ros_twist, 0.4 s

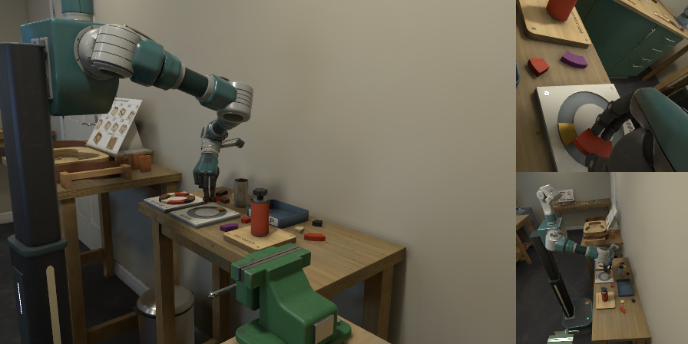R 434 -56 58, -5 -4 -100, -79 -61 6, 21, tips 15 28 124, 23 63 125, 6 65 125, -10 43 56, -22 42 51. Camera -436 -1062 432, 72 66 -22, 68 -74 1

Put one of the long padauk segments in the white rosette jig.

twist: {linear: {x: -0.005, y: 0.012, z: -0.041}, angular: {x: 0.05, y: -0.07, z: -0.09}}
gripper: {position: 0.006}
thumb: {thumb_x: 0.000, thumb_y: 0.000, thumb_z: 0.000}
index: {index_x: 0.000, index_y: 0.000, index_z: 0.000}
middle: {middle_x: 0.000, middle_y: 0.000, middle_z: 0.000}
ring: {ring_x: 0.000, ring_y: 0.000, ring_z: 0.000}
little: {little_x: 0.000, little_y: 0.000, little_z: 0.000}
